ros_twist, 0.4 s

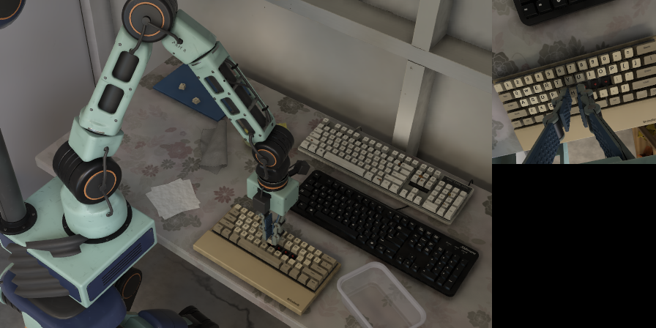R 271 -294 59, 4 0 -100, 0 -100 0, 12. Base. Camera -599 -873 1332, 56 42 -71, 60 -80 0

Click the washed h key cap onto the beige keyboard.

twist: {linear: {x: 0.001, y: -0.001, z: -0.018}, angular: {x: 0.00, y: 0.00, z: 0.00}}
gripper: {position: 0.000}
cmd_vel: {linear: {x: 0.000, y: 0.000}, angular: {z: 0.000}}
